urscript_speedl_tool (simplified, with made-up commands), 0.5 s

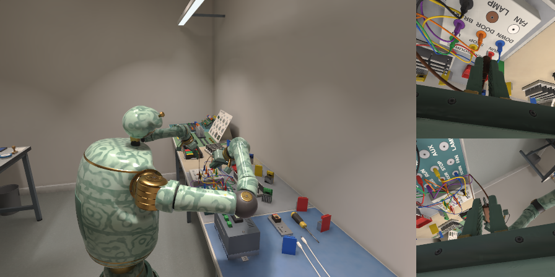R 22 467 1112, -54 64 55, -84 -36 -40, 11. L -76 558 1492, 40 88 24, -49 -2 87, 10. Base. Camera 730, 0 28 96, 100 1 0

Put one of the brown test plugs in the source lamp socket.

right: speedl(in_tool([0.007, -0.003, 0.004, 0.00, -0.01, 0.01]), a=5)
right: rq_move(254)
left: speedl(in_tool([0.071, -0.002, 0.132, 0.00, 0.00, 0.00]), a=5)
left: rq_move(255)
set_base([0.000, 0.000, 0.000])
